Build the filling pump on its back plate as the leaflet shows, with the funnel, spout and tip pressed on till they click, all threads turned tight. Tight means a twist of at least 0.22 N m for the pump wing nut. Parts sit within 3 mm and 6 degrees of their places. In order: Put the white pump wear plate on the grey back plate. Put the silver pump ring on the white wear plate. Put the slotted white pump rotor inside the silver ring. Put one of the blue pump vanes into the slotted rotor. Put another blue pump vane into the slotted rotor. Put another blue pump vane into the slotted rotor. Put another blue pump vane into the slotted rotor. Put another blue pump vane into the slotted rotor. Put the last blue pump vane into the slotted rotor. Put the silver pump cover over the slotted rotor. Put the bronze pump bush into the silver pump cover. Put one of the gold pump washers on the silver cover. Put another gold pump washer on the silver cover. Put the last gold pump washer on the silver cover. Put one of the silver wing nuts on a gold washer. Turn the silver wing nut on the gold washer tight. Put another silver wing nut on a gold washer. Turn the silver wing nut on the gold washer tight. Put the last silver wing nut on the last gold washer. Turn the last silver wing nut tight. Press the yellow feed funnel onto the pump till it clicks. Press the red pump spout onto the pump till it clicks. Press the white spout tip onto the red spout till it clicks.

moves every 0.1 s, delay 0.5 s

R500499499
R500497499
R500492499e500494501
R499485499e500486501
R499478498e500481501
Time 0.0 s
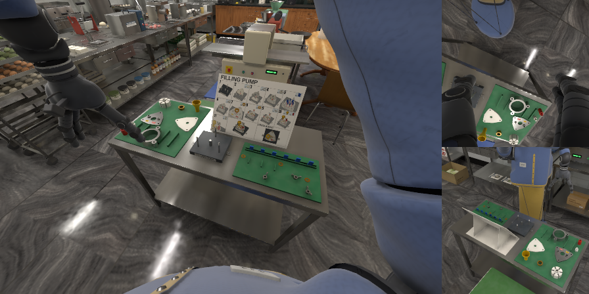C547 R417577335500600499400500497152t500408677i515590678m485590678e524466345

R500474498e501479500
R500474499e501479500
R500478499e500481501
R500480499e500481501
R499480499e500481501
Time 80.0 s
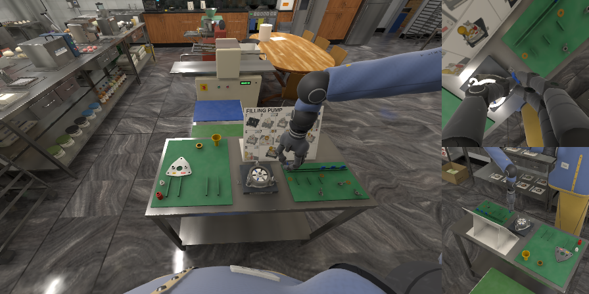C547 R569641357508600500574494433000t500491676i515510678m485506676e657514327

R491512496500496500500i500493497
R496508498
hold
hold
hold
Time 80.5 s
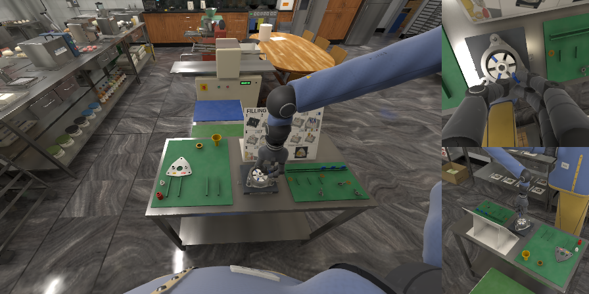C547 R552648350511599502597489480000t500491676i515510678m485506676e637513345

R499499498
hold
R499499499
hold
hold
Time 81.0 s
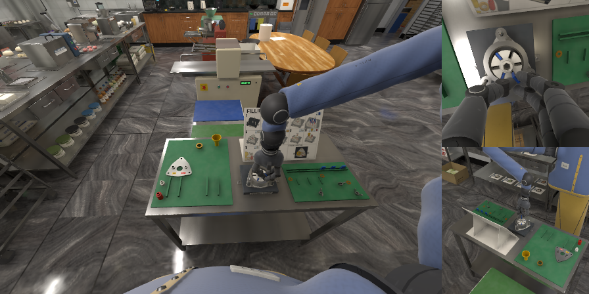C547 R549652350511599503598490483000t500491676i515510678m485506676e634516348

R498501499
R498504499500501500500
R498505499
R499503499
R499503499
R499503499
hold
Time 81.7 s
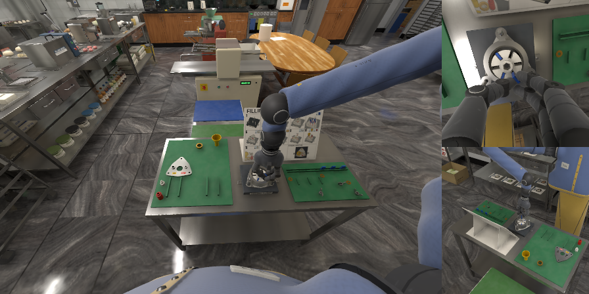C547 R549652350511599503598490483000t500491676i515510678m485506676e634517348

hold
hold
hold
hold
R499502499
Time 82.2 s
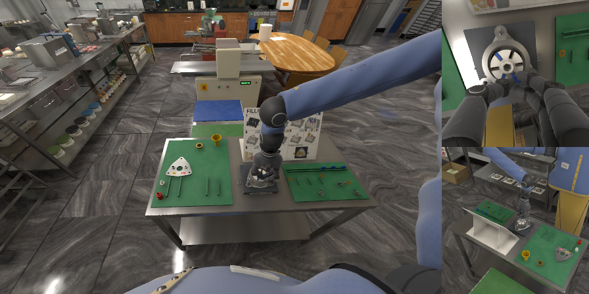C547 R549655350511599502598490482000t500491676i515510678m485506676e634519349

R499506499t500503499i500495498
Rt500501500i500498499
Rt500499500i500501500m500501500
Rt500498500i500502500m500503500
Rt500496500i500503500m500504500
Rt500495500i500504500m500505500
Rt500493500i500505500m500506501
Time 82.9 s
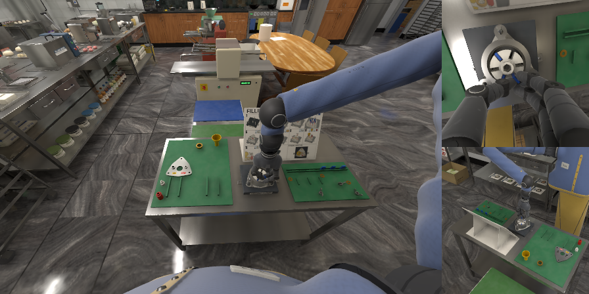C547 R549657350511599503598490482000t500490676i515510678m485506676e634521350

Rt500493500m500506501
Rm500504501
Rt500496501i500502500m500503501
Rt500494501i500506500m500505501
R499493499t500494501
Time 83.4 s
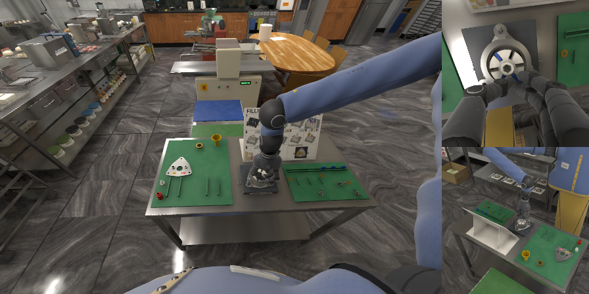C547 R549657350511599503598490482002t500487676i515513678m485510676e634521350

R501487499500501500500i500507500
R507480501500503500500t500500499i500502500e512488487
R514477503501507500500t500502500i500499500e522485480
R526477507501516501500t500503500e536491469
R537480511501524502500e546498460
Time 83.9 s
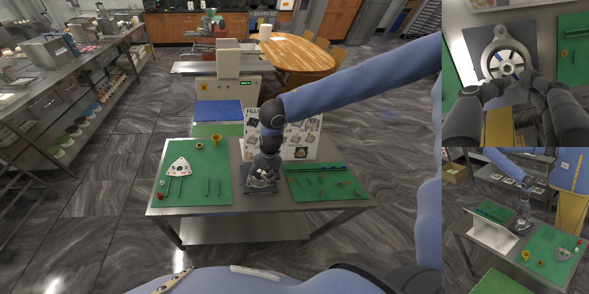C547 R549657350511599503598490482014t500480676i515516678m485516678e634521350

R544486513501530503500e549505455
R547489514502535503500e549509452
R548493514502537502500e544512454
R547495514501537502500e537513457
R547498514500538502500
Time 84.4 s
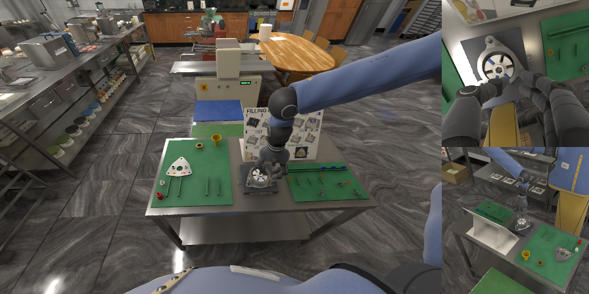C547 R556647352511599502595491469020t500477677i515521678m485520678e643514341

R547500514500538501500
R548503514500537501500
R548505514499537501500e521516469
R548507514499537500500e516512474
R546508514499536500500
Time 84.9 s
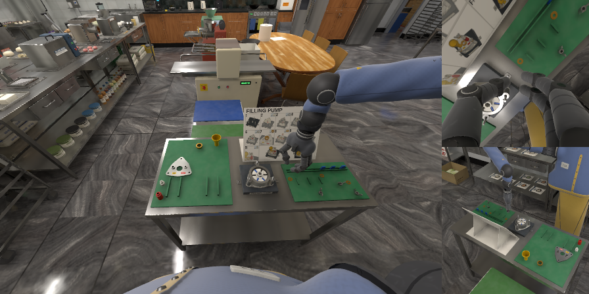C547 R581642360505600499557496418019t500479677i515520678m485520678e667518316

R544511513498534500500
R541514512498530499500
R534516510499524499500
R528517508499518499500e504508495
R519517505500511499500e500505501
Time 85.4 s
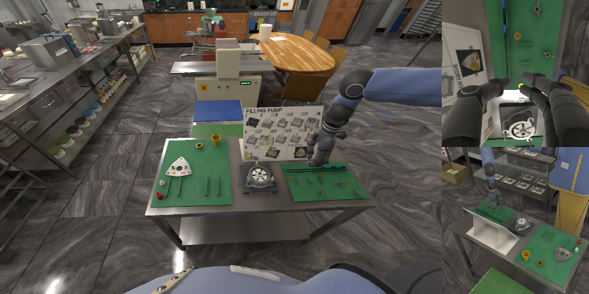C547 R608645368499600495489495401019t500479677i515520678m485520678e679527298

R511516503500506499500
R505513500
R501508500
hold
R499499499
